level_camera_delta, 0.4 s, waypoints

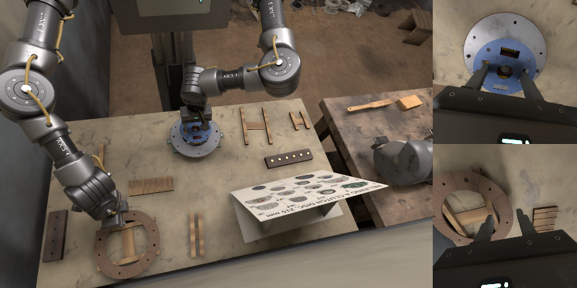R -251 822 132, 0 100 1, -25 0 97, 49. L -11 783 470, 0 100 0, -98 0 -19, 69. Base. Camera 878, 8 89 45, 100 -9 0

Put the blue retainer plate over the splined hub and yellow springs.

R500500500 L500521499500500500490 B500500500
